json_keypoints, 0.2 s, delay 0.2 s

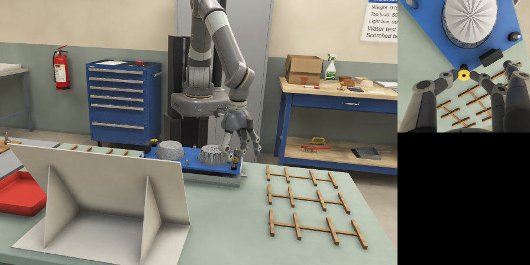R 586 -73 110, -1 3 -100, -34 94 3, 24, tips 0 -24 176, 30 96 176, 0 23 178, -30 94 176. Base. Camera 1504 -611 549, -87 37 -32, 38 92 4
{"arm": {"points": [587.0, -76.5, 230.4, 593.4, -93.8, 109.8, 578.1, -52.3, 111.2], "thumb": [0.0, -24.4, 175.8], "index": [30.3, 95.9, 176.3], "middle": [0.0, 23.2, 177.8], "ring": [-30.3, 94.1, 175.9]}, "base": [0.0, 0.0, 0.000]}

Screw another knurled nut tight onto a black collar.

{"arm": {"points": [585.3, -75.7, 223.0, 589.7, -87.0, 102.7, 579.5, -59.4, 103.3], "thumb": [0.0, -18.0, 173.3], "index": [30.3, 96.4, 176.1], "middle": [0.0, 12.7, 174.1], "ring": [-30.3, 94.2, 175.9]}, "base": [0.1, 0.0, 0.000]}
